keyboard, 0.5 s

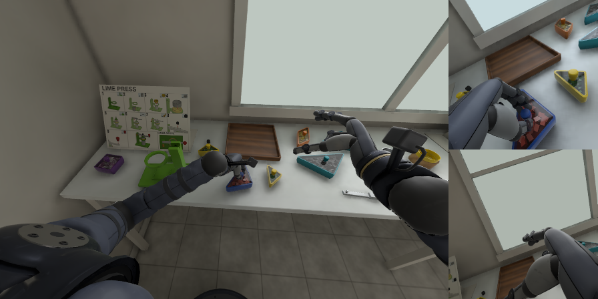R 203 249 317, -60 45 66, 59 -30 75, 96, tips 15 -12 123, 24 105 124, 6 106 125, -10 40 67, -21 39 60. L 65 533 411, 31 95 0, -18 5 -98, 12, tips 15 -32 124, 24 -59 126, 6 -60 125, -10 -40 63, -21 -39 57. Base. Camera 1448, 0 69 72, 100 0 0

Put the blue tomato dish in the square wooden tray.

L> r19 s1 x12 thumb 1 -2 -1 index 0 1 0 middle 0 2 -1 ring 0 0 -4 little -1 -1 -3
